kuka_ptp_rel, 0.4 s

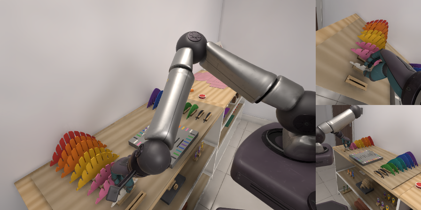R joints -18 65 62 110 -114 73 120, 346 410 54, 5 1 -100, 97 25 6, 14, tips 15 32 125, 24 61 126, 7 61 125, -10 40 66, -22 39 60. Torso joints 662. Base. Camera 14 503 524, 71 -52 -48, -61 -79 -5

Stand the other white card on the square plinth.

PTP_REL {A1 0.21, A2 0.04, A3 0.18, A4 -0.03, A5 -0.12, A6 -0.64, A7 -0.30}
GRIP(0.0)
SET_thumb({thumb_x 0.2, thumb_y 8.1, thumb_z 0.1})
SET_index({index_x -0.9, index_y -10.9, index_z 0.3})
SET_middle({middle_x 0.0, middle_y -9.8, middle_z 0.1})
